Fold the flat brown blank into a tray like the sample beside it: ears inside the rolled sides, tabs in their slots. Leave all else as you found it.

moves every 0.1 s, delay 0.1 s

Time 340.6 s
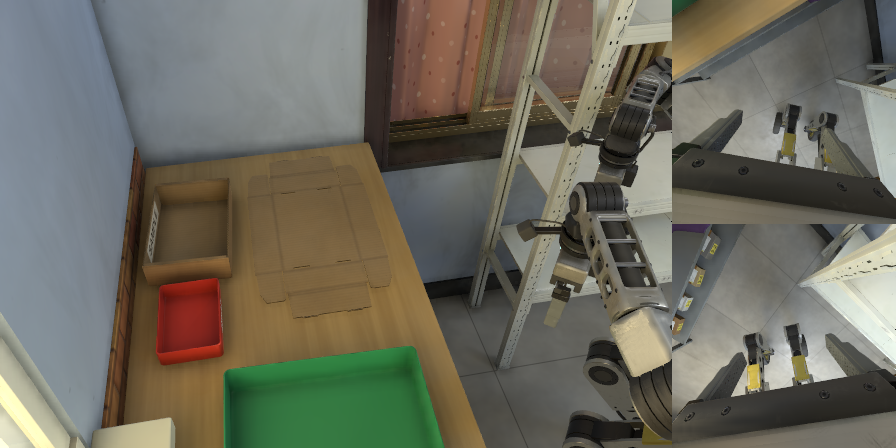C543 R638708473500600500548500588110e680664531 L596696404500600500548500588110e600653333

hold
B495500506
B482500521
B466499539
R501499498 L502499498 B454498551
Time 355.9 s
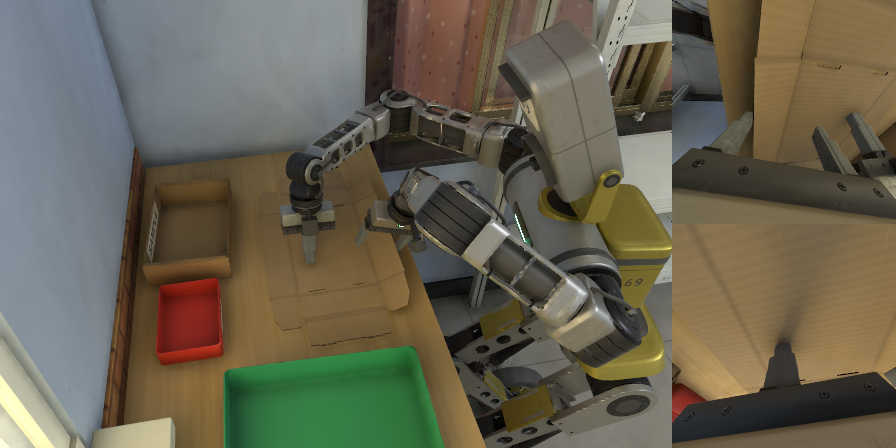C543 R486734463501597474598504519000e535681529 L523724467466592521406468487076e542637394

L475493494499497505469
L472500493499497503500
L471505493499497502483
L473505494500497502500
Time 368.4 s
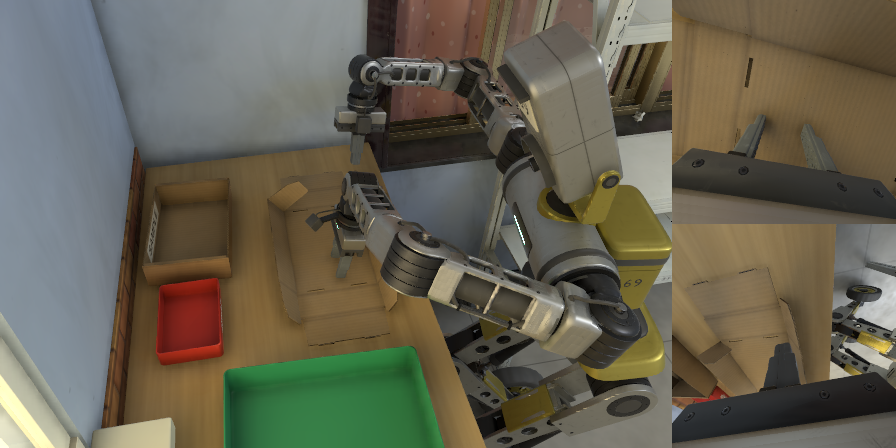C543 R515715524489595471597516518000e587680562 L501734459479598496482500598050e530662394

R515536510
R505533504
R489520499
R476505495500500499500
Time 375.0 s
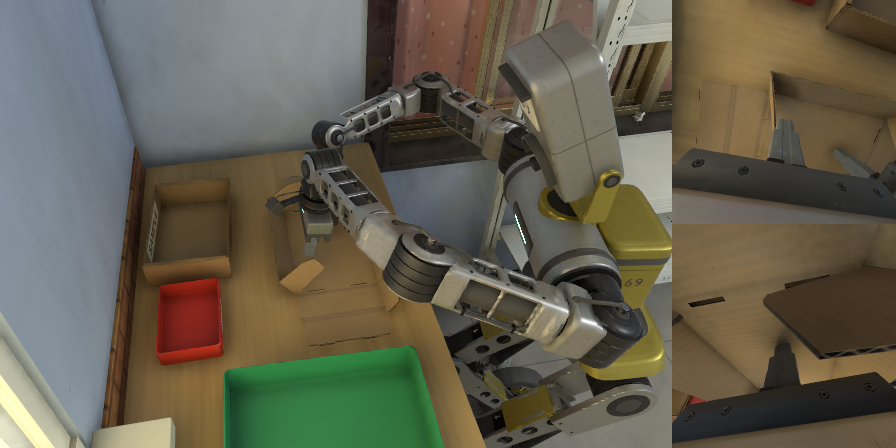C543 R496734487499590457598510518000e556682550 L491712448484599498482499598000e531654384

L546498488
L547501488499500499500
L547503488
L547503489500500500500
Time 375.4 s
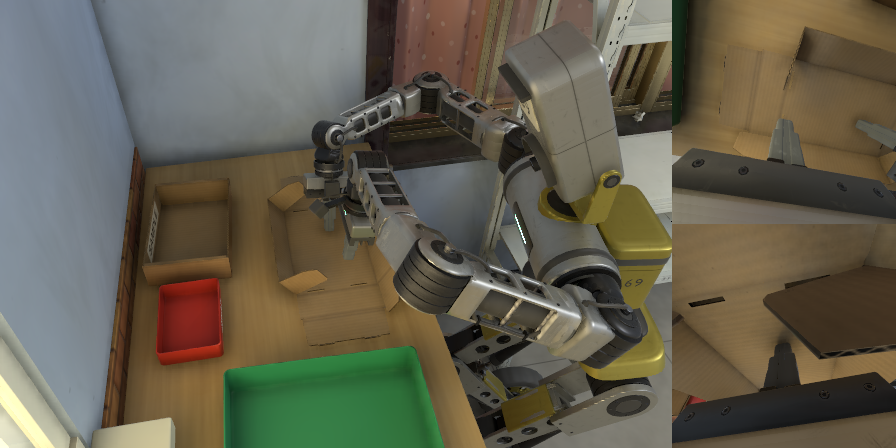C543 R496734487499590457598510518000e556682550 L511711443484599497483500598000e533647374

L548503488e509486486
L546506488e509487490
L538518490499499499500
L528531493
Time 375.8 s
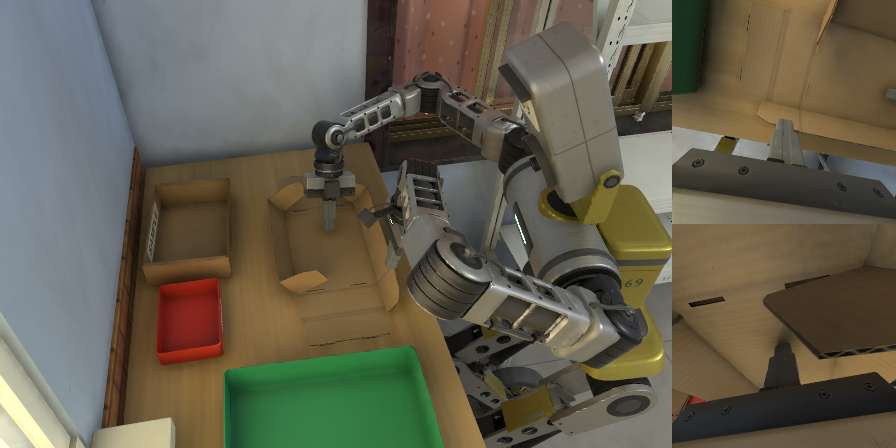C543 R496734487499590457598510518000e556682550 L531714438483598497482500598000e536643369

L517536495499500500500
L506534497
L490521497500500499500
L475505496501500498500
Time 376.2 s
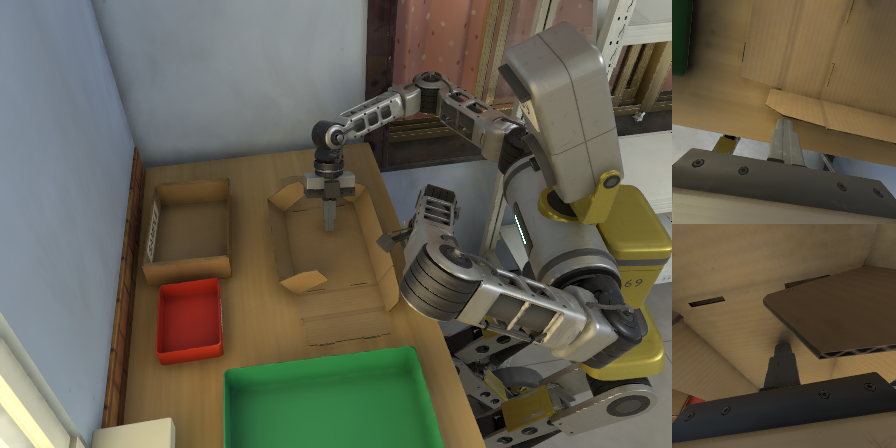C543 R496734487499590457598510518000e556682550 L534727436483598497482500598000e534647371

L465492501501500497500
L462486509
L465485522500500498500
L471488532500500498500e497503529
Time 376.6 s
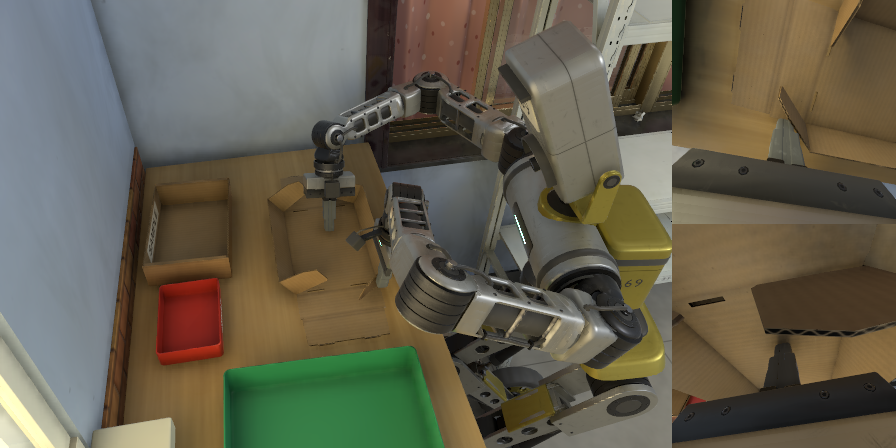C543 R496734487499591458598510518000e556682550 L519722439486599498482500598000e532650371

L482495538500500498500e497505536
L492501538e498507536
L502505533501500499500e500506530
L508508527501500498500e501505524
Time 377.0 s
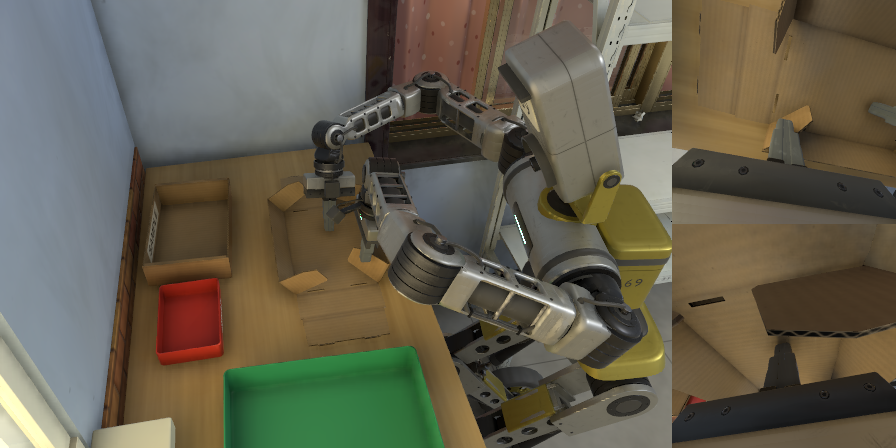C543 R496734487499590457598510518000e556682550 L516721454489599498482500598000e532653386

L510509519501500498500
L509508512501500498500
L506505507
L501501503
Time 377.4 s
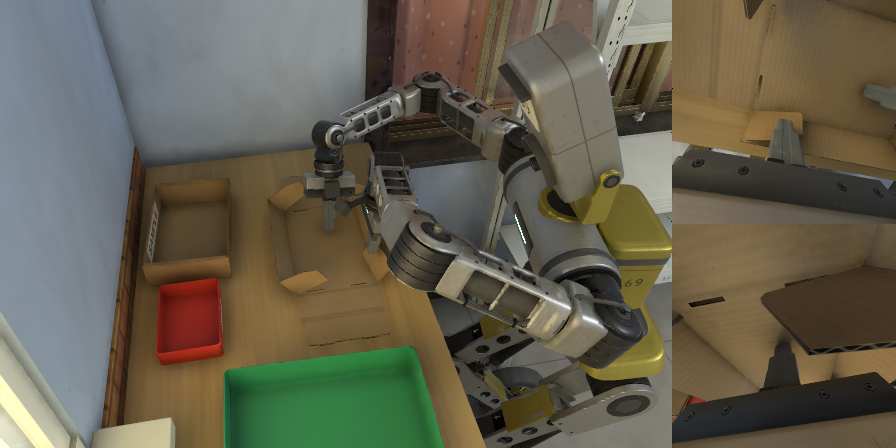C543 R496734487499590457598510518000e556682550 L520724460491600499482500598000e532654391

L492489499500501499500
L483476493500502498500
L480468482500502498500
L481469472500502498500
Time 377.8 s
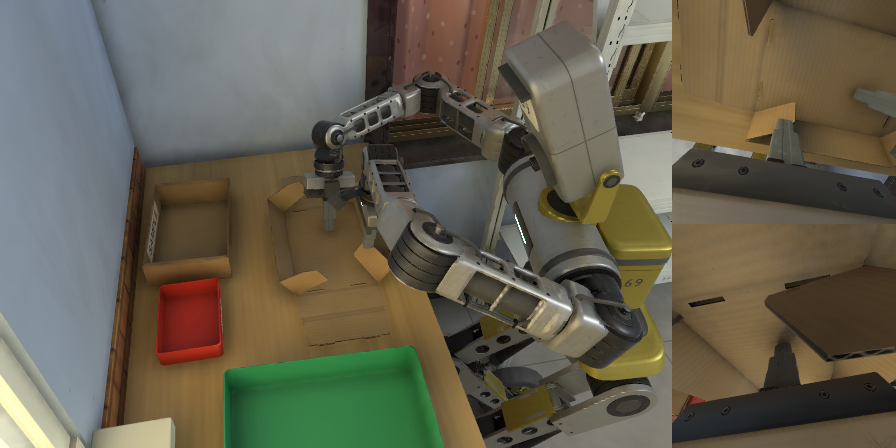C543 R496734487499590457598510518000e556682550 L515715457493600499484500599000e532652387

L491481460500502497500
L501494450
L506502446500501498500
L507503446500502497500e509499447
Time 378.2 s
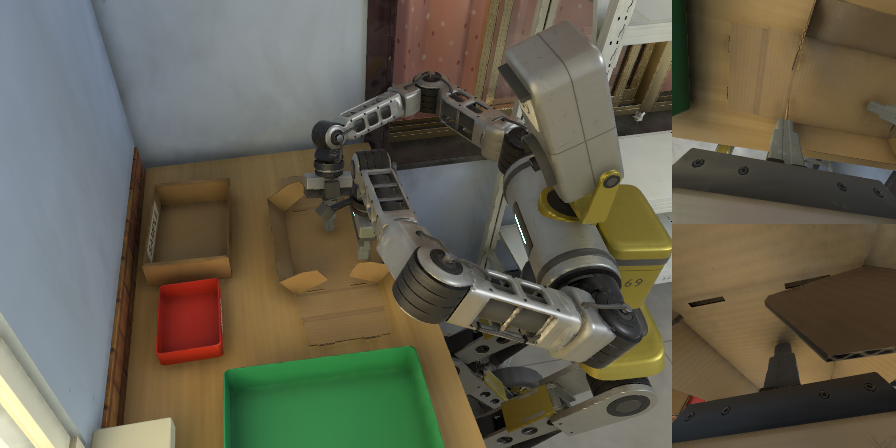C543 R496734487499590457598510518000e556682550 L514710437495600500486500599000e533650367

L508504446e513500448
L507506447500501498500e515504450
L506518454500502497500e512512458
L504531464e508518468
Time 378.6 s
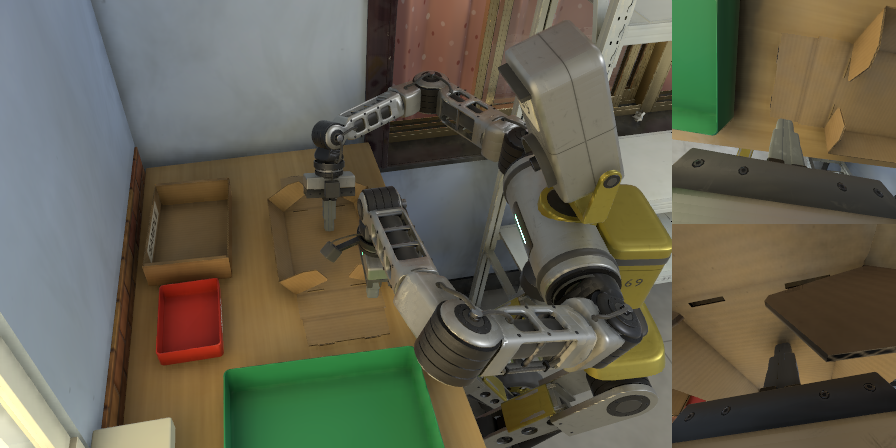C543 R496734487499591457598510518000e556682550 L518713415498600501489499599000e539652346

L502534479499501497500e502518482
L500529490499501498500e499513493
L499519497500501499500
L499509499500501499500
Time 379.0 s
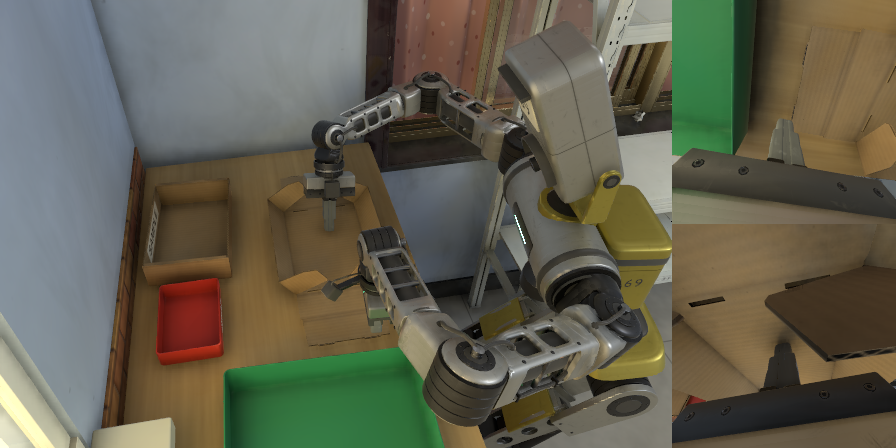C543 R496734487499590457598510518000e556682550 L519725408501600500491500600000e539658341

L499504500
L499503500
hold
hold
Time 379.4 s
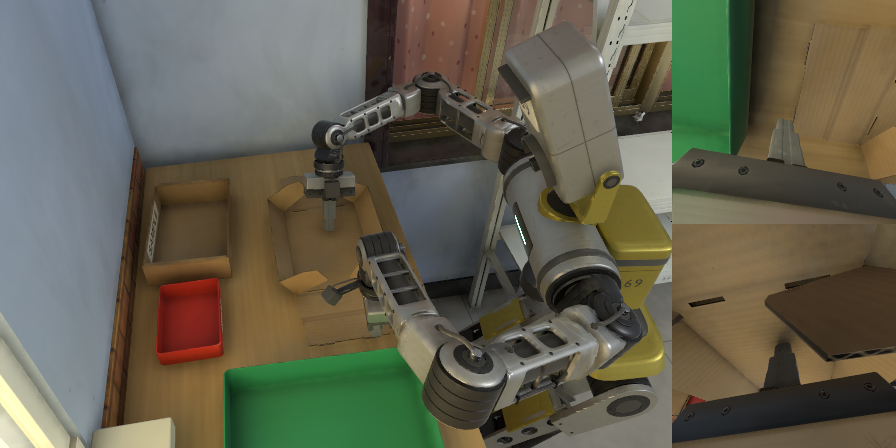C543 R496734487499590457598510518000e556682550 L519726408501600500491500600000e539659341

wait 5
L498510499
L497519499
L497522499
L498519500
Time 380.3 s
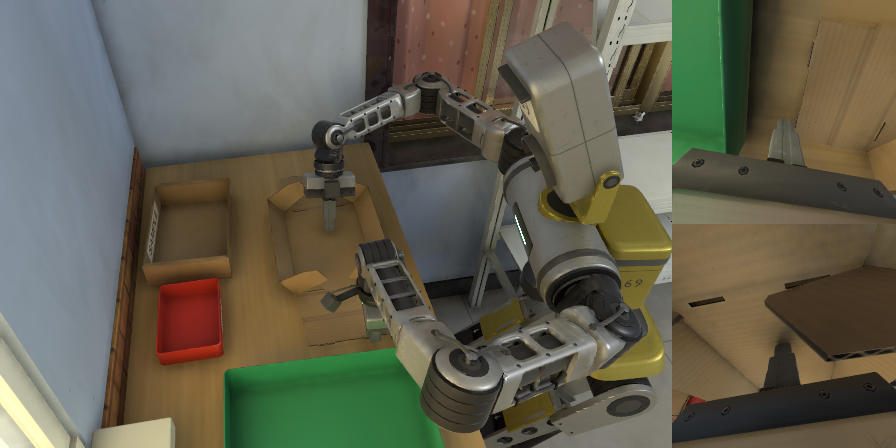C543 R496734487499590457598510518000e556682550 L518732408502600500491500600000e538662341

L498515500
L499511502
R501515499 L498506508
R501515498 L497503513500500501500
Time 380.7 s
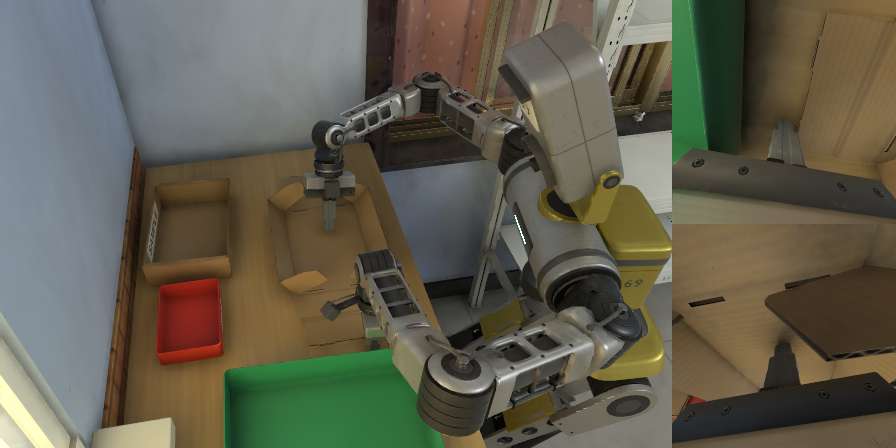C543 R496734487498591458598510518000e556682550 L518735408501600500491501600000e537664341

L497501513500501507500
L497499508499501514500
L497497507500501518500e502485505
L497496507501500518500
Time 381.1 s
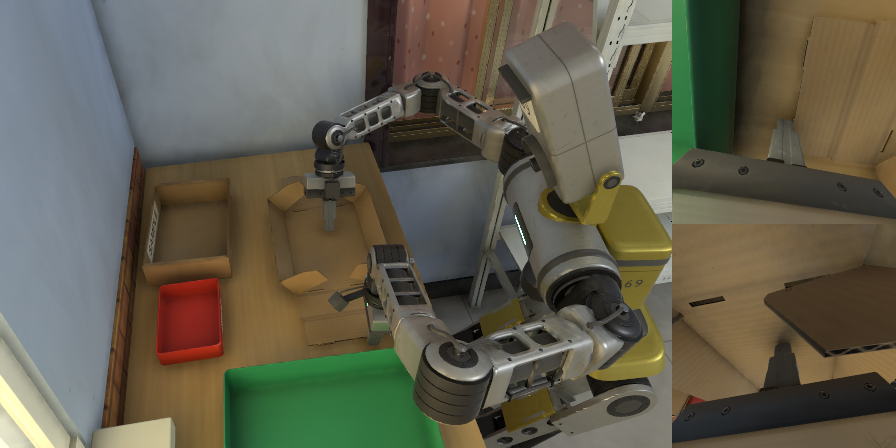C543 R496734487498591458598510518000e556682550 L517735410484599496491502600000e536660344

R501515497 L498496508503497512500
L499497508504493505500
L500497507505492501500
L500496508506493501500
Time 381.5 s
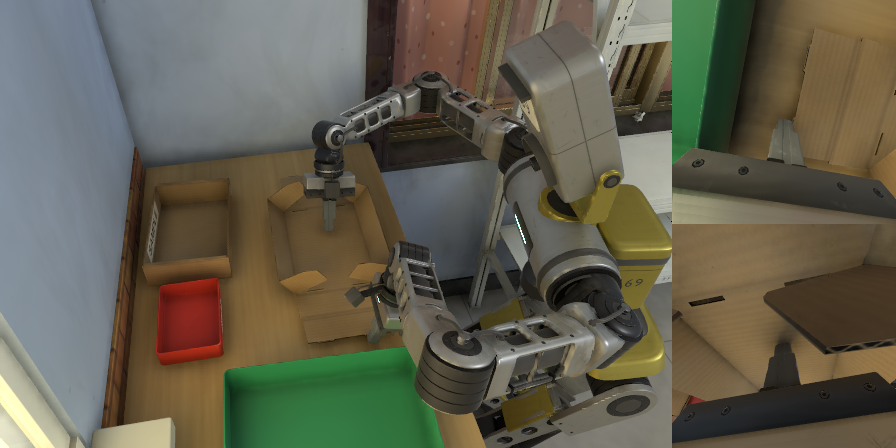C543 R496734487498591458598510518000e556682550 L517734411474596496482499598000e537658345

L499490508510498501500
L498482511514504502500
L496472517516505503500
L495466525515502502500
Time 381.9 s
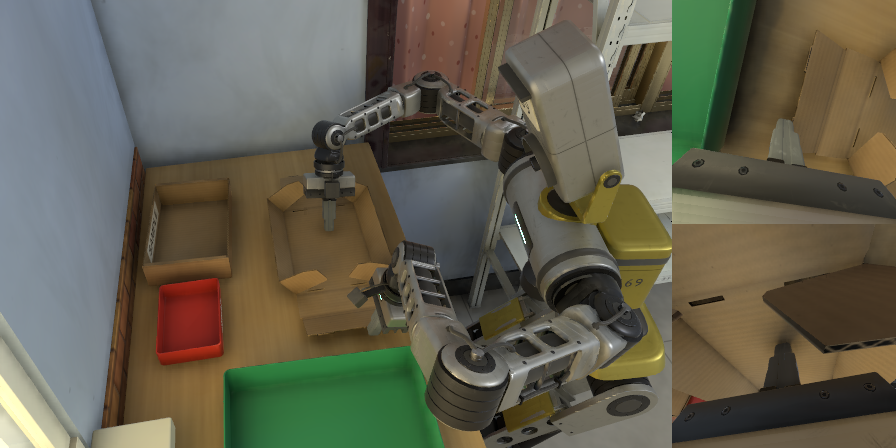C543 R496734487498591459598510518000e556682550 L517726414471595512483483597000e541658338

L494464533510500501500
L493466539504500500510e492480528
L492472542498501500500
L492480542495501499530
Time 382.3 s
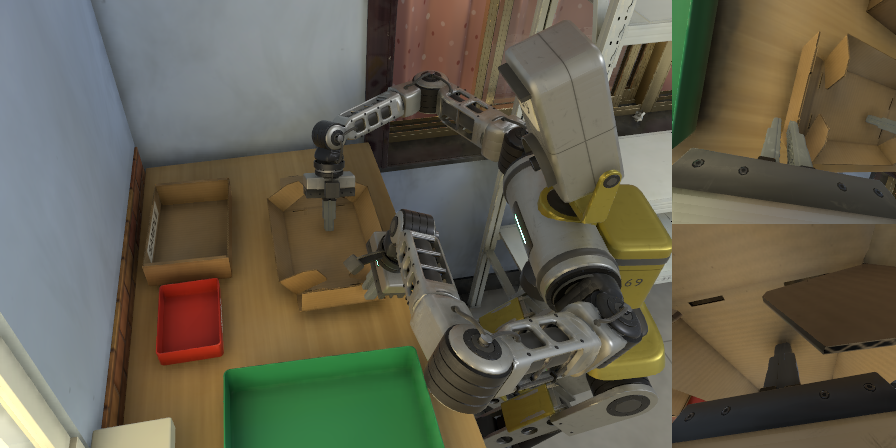C543 R496734487498591458598510518000e556682550 L515712429471594518483476596009e538651348

L493492537495500499500
R501513497 L494503531496500499530
R501506497 L495513522
R501496498501500498500 L496519516
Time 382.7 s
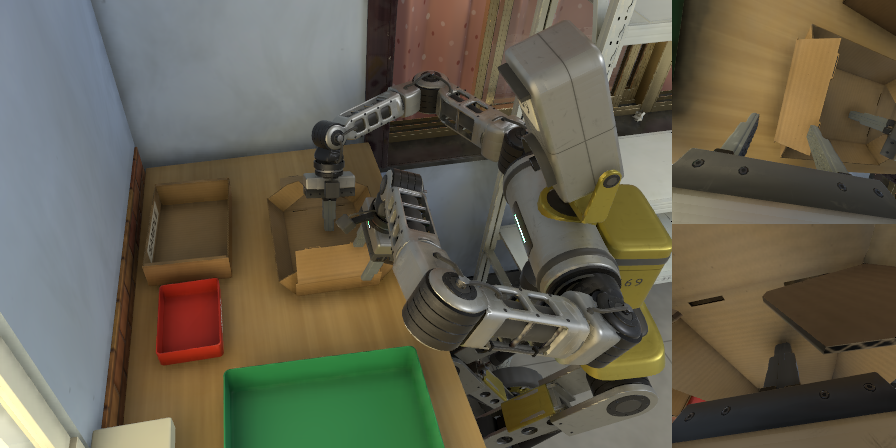C543 R496734487499591459598510518000e556682550 L512711442472595512483482597068e534649364

R500479501505500499500 L498515507
R498463507511501500522 L499507501499500500500
R496457514514501500500
R493461522514501499540
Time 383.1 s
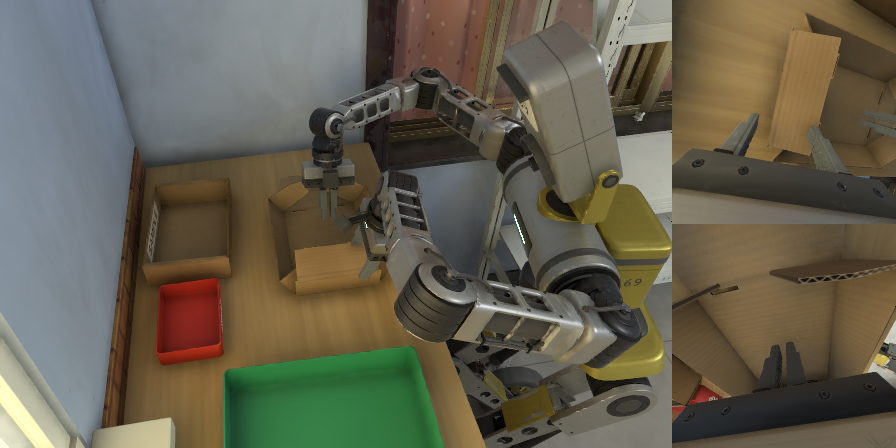C543 R495721489500596471598506518022e553676548 L512714444472595513483482597068e533650366

R490472533514501499540e494481493
R488485540514501500540e499486497
R489494536514501500540
R492497527512501500518
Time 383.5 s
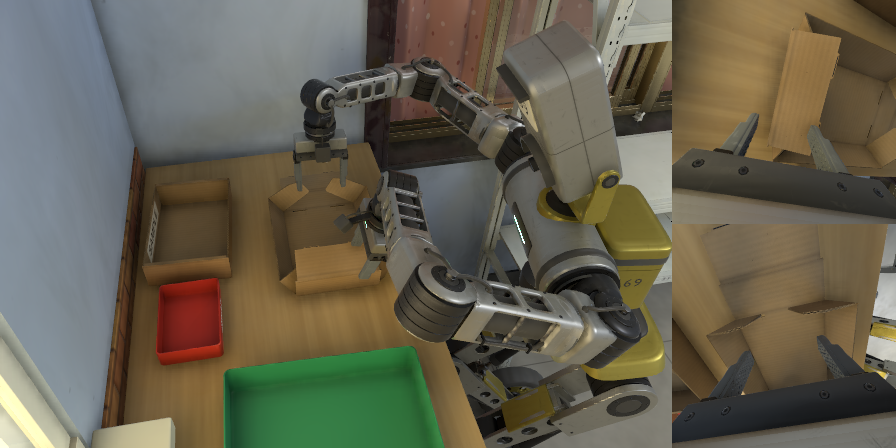C543 R491713504500600491598502517102e552670546 L512714444472595513483482597068e533651366

R495498515508500500500
R497500508504500500500
R498501503502500500500
R499501502
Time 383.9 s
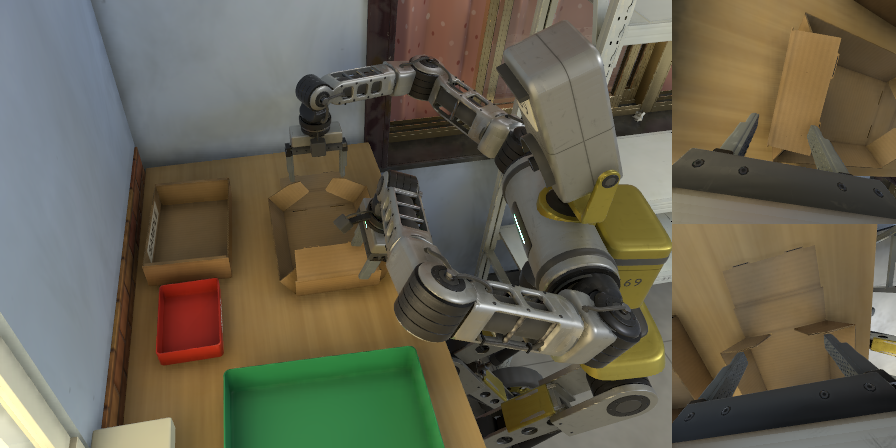C543 R489712509500600499599500517106e551669545 L512714444472595513483482597068e533651366

hold
hold
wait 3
R501500499
R502499499
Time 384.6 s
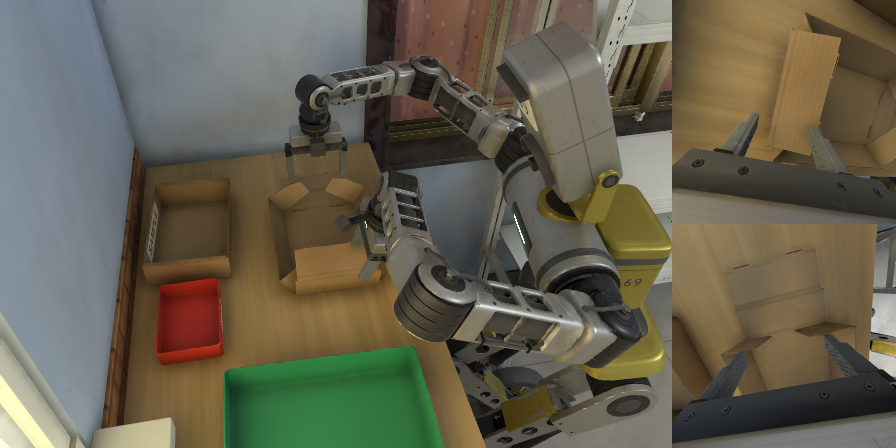C543 R489712509500600499598500517106e551669545 L512714444472595513483482597068e533651366

hold
hold
hold
R499509503
R498517505501500499500
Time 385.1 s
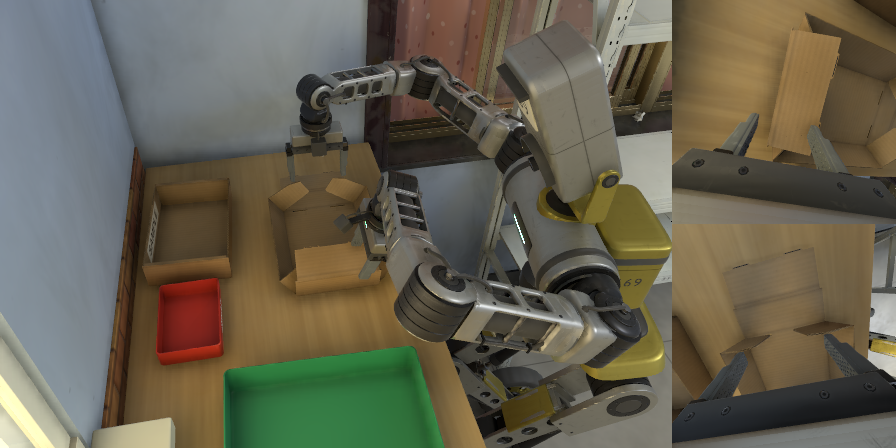C543 R490713509500600499598500517106e551670546 L512714444472595513483482597068e533651366

R499518504
R499514501
R500514500
R500516500500499499482
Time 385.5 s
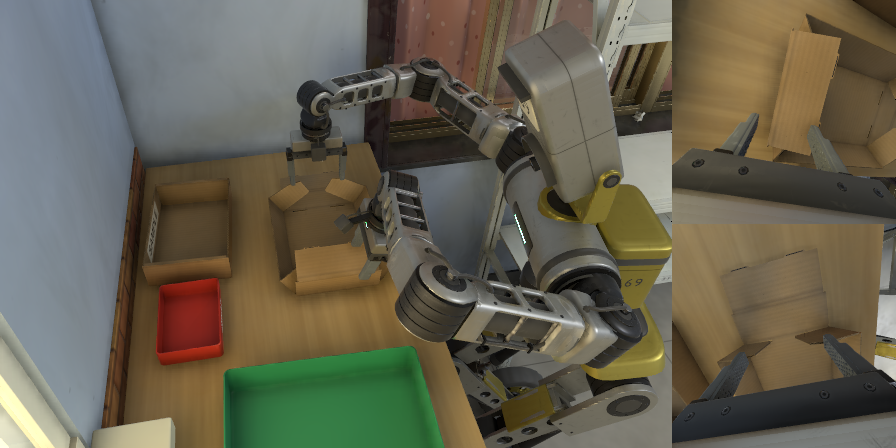C543 R489716510499600500599501517104e552671546 L512714444471595513483482597068e533650366

R500518499
R501521499500500498465
R501520498
R501518499500500499485
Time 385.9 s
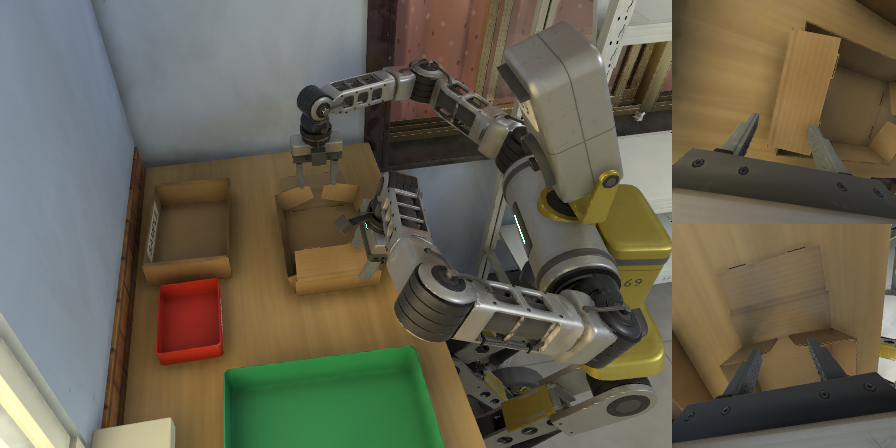C543 R489719510499600500599501517064e552672546 L512715444471595513483482597068e533651366

R501521499
R501517499
R501518499500500498488
hold
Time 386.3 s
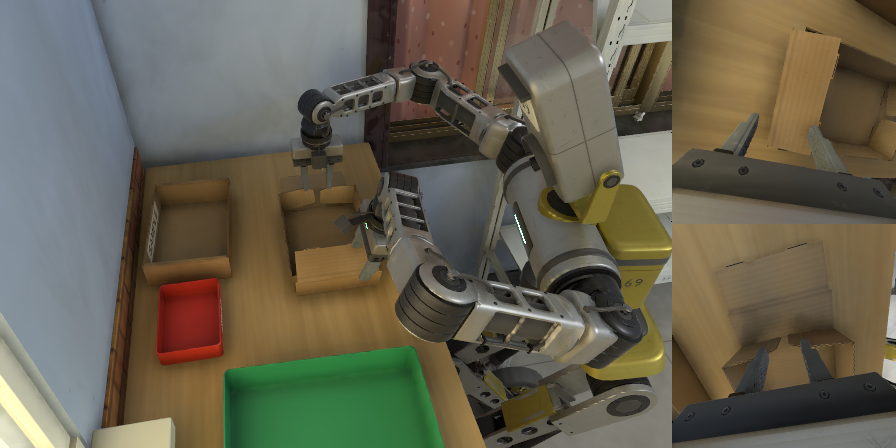C543 R490722510500600500598500517032e552673546 L512715444472595512483482597068e533651366

R499501500500500501500 L499500500500500500500
hold
hold
hold
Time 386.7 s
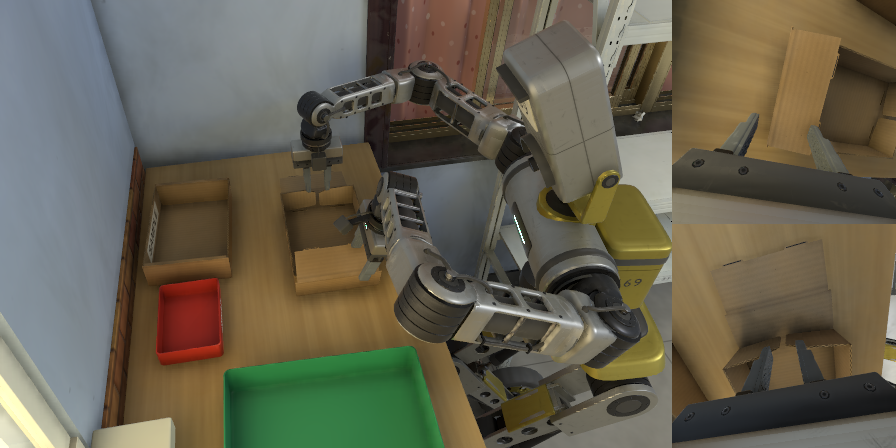C543 R489722509499600500598501517033e552673546 L512715444472595513483482597068e533651366

hold
R499504501 L499509504503500501497
R500506501 L499517508506500501487
R500507500 L498518511501500500500
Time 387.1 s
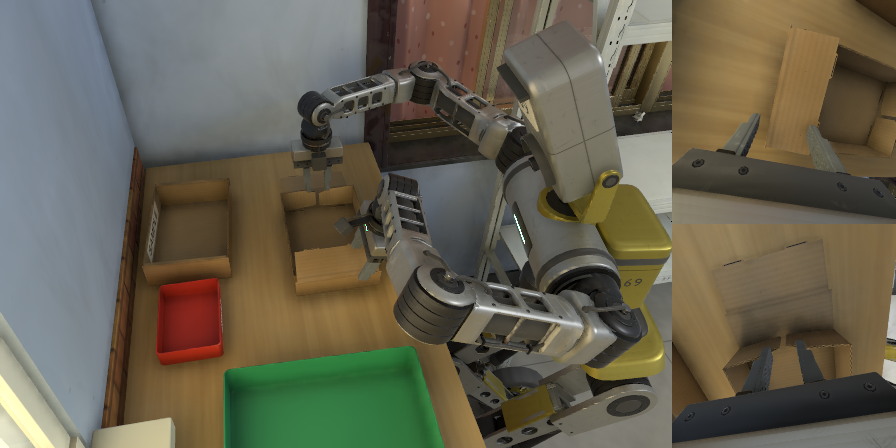C543 R489722510499600500598501518033e552673546 L512718445471594517483478596055e532653366

L498514512494500499500
L498512510488500498500
L499514506485500497494
L499515502485500497500
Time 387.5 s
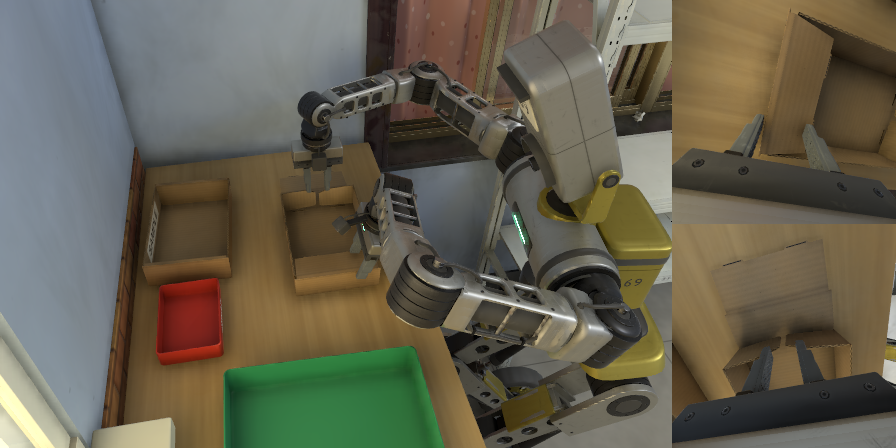C543 R490722509499600500598501518033e552673546 L511723449473596502483493598051e530654378

R499506501 L500518500486500497487
L500519496489500498500
L501517494492500498490
L501513492497500499486
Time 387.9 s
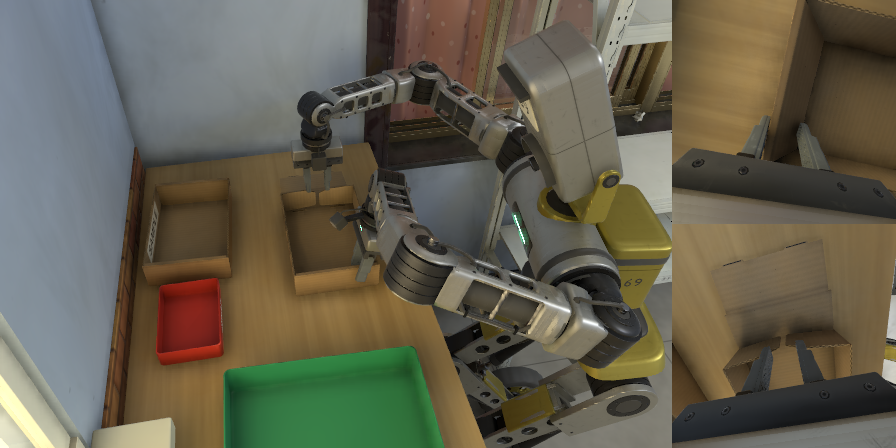C543 R489722510499600500598501517033e552673546 L511729447476596487483509598030e530656386

L501511494501500500490
L500510494503500500490
L500509493504500500490
L501508493504500500490
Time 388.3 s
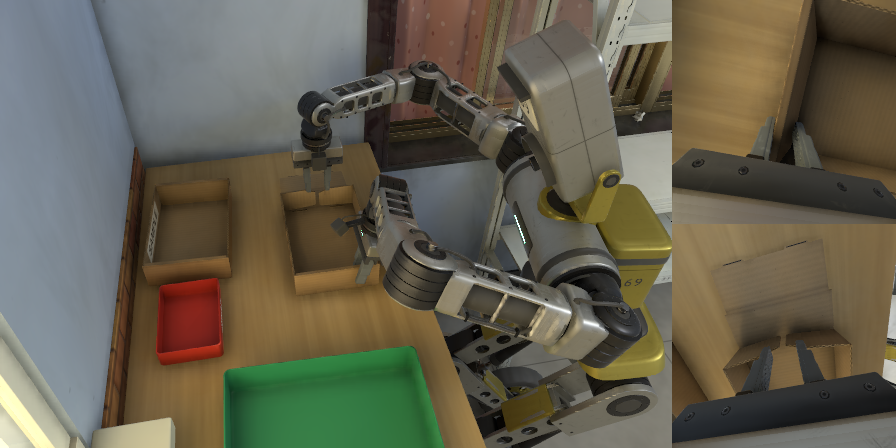C543 R489722510499600500598501517033e552673546 L511730447474596494483501599025e530656381

L501506493503500500490
L500504494499500499490
L500503494497500498490
L500503495496500499490
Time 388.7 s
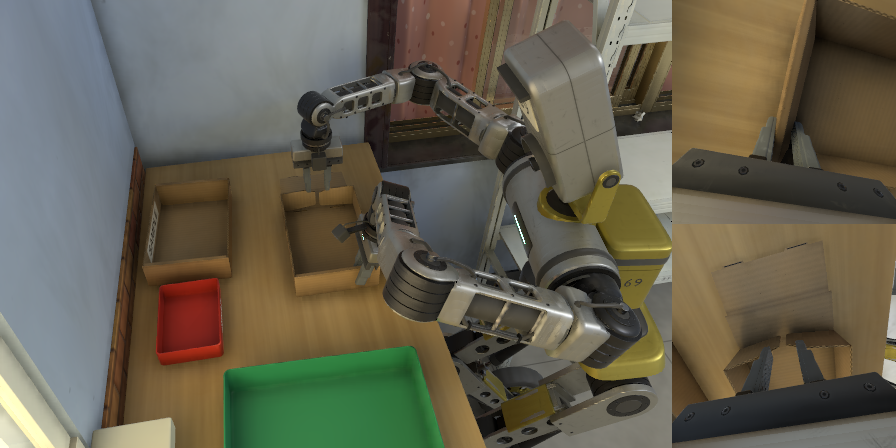C543 R489722510499600500598501517033e552673546 L511730446474596498483497598022e530656378

L500503496497500499500
R500507500500500500500
hold
L500503496497500499510
L500503496497500499506
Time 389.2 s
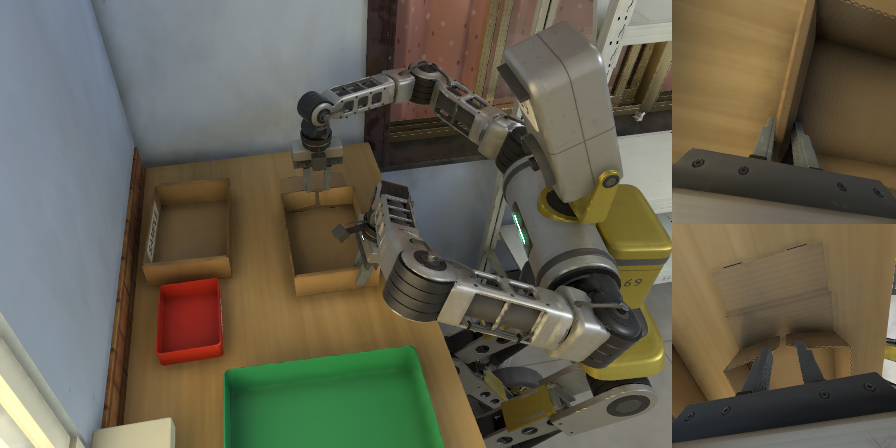C543 R489722510499600500598501517033e552673546 L512730446474597498483498598023e530656378

hold
hold
L500502499498500500505
L500505501493500499500
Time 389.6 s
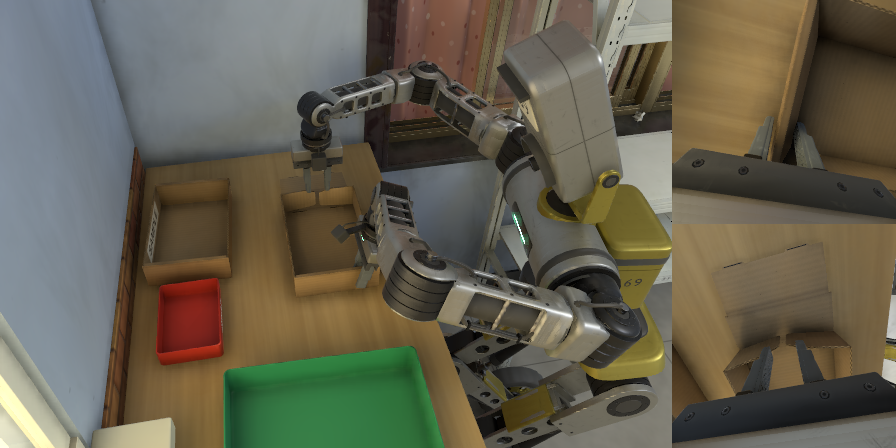C543 R489722509499600500598501517033e552673546 L512730446474597496483500598032e530656379

L499508503490500498488
L499507502
L500505498500500500478
L499504498505500501500
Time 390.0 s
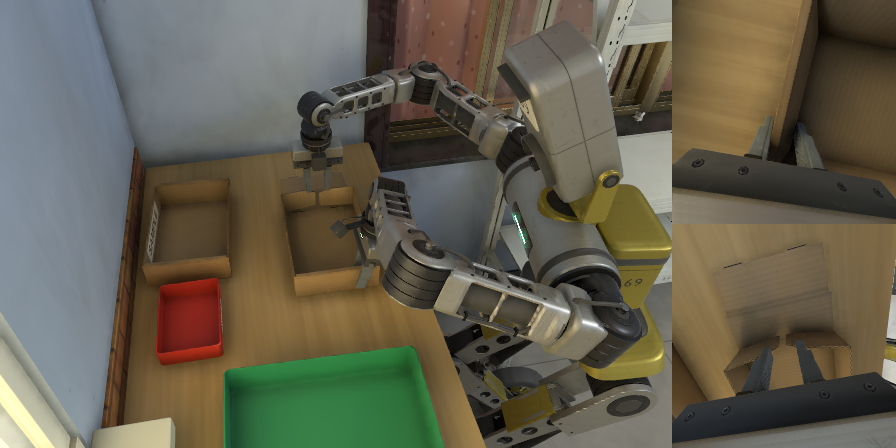C543 R489722509499600500598501518033e552673546 L512731446475596488483507598027e530657383

L499502497506500501500
L499501498505500500500
L499499500503500500500
L499498501500500500500
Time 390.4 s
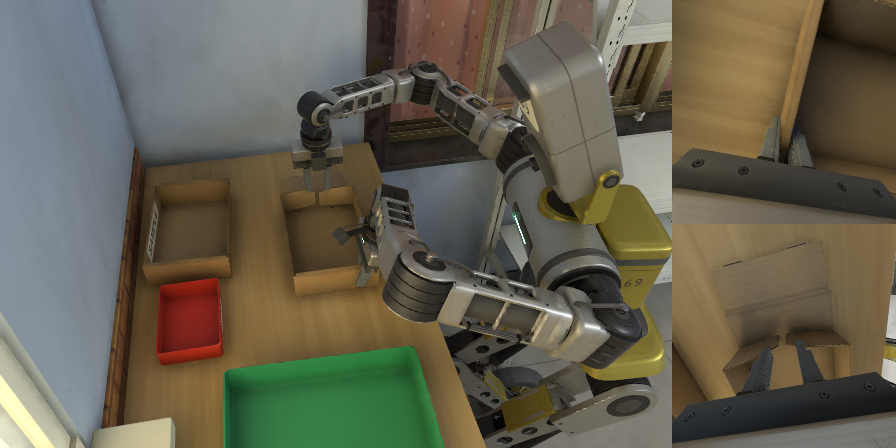C543 R489722509499600500598501518033e552673546 L512731445474597497483498598009e529657378

L499496501498500500500
hold
hold
L499500502501500500500
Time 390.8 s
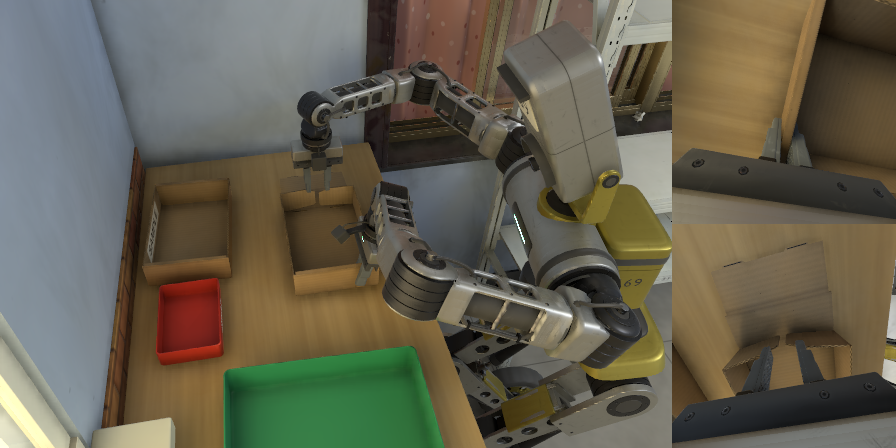C543 R489722510499600500598501517033e552673546 L512730445475597495483501598009e529657379

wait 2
R500494500500500500508 L499501501
R499482498499499500497 L499502501
R497476483494495502496 L500502500
R496480466490491503496 L500502500
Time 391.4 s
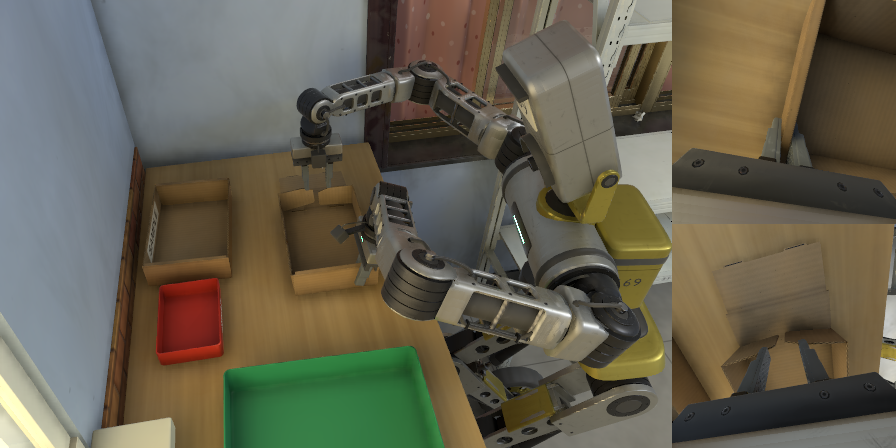C543 R489717509499600498598501519031e551671546 L511731445475597495483501598009e529657379

R496489455488489504496
R498495452487488504500
R499497450487488504496
R499498450487488504500e490502491
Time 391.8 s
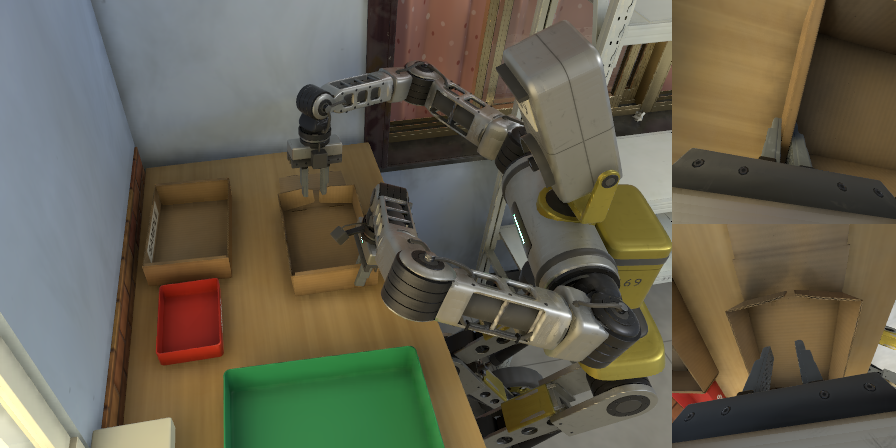C543 R488713489495598480593512534031e547672542 L511731445475597495483500598009e529657379

R499499450487488504496
R499499451487489504496
R499499450487489504500
R499499450487488504496
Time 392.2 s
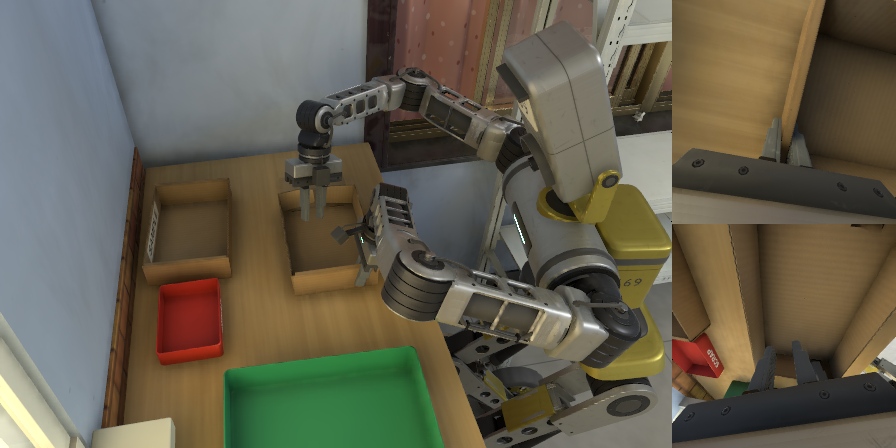C543 R488712468495592461586524546024e542675537 L511731445475597495483500598009e529657379

R499500450487488504500
R500502452487489503496
R502505459490492502500
R503507469494495502496e491505487
